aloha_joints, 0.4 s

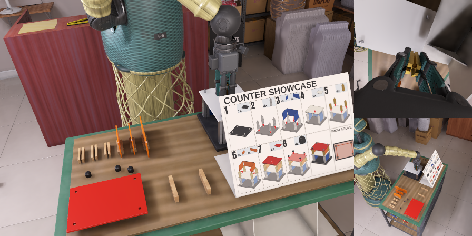R joints 135 8 37 98 -39 -52 -31, 733 23 1003, 0 1 -100, 99 -17 0, 22. Torso joints 612. Camera 1474 -425 1491, -78 29 -56, 39 92 -8
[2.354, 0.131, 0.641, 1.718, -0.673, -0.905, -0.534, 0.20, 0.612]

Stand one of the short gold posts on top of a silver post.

[2.331, 0.149, 0.618, 1.710, -0.690, -0.890, -0.565, 0.12, 0.612]
